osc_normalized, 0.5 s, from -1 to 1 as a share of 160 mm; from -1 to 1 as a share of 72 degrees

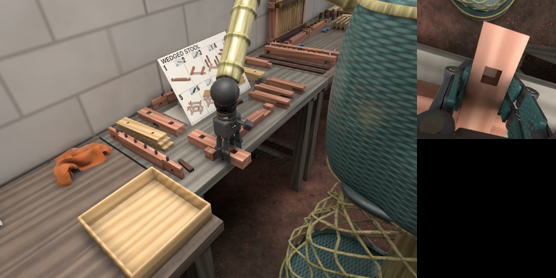R 450 190 829, 0 -1 -100, -4 100 -1, 50. Base. Camera -70 739 1438, 61 -54 -59, -71 -70 -10

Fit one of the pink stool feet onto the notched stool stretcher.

[0.001, -0.001, -0.025, 0.000, 0.002, 0.003, 0.29, 0.000, 0.000, 0.000]
